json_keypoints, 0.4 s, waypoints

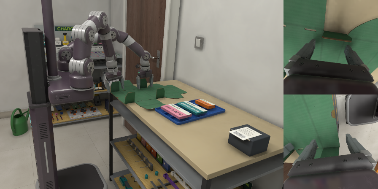R 337 29 39, 16 0 -99, -99 1 -16, 92. L 570 42 30, 4 0 -100, 100 1 4, 94. Base. Camera -221 -1365 544, 45 83 -34, 88 -47 4
{"right": {"points": [317.7, 28.7, 157.6, 392.4, 27.8, 48.3, 282.0, 29.5, 30.1]}, "left": {"points": [565.4, 42.2, 150.0, 626.9, 42.4, 32.3, 513.2, 41.7, 27.9]}, "base": [0.0, 0.0, 0.000]}

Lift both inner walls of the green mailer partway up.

{"right": {"points": [318.3, 26.2, 159.8, 393.0, 25.3, 50.5, 282.6, 27.0, 32.3]}, "left": {"points": [566.8, 33.7, 132.9, 628.6, 34.1, 15.3, 514.8, 32.6, 10.6]}, "base": [0.0, -0.5, 0.000]}
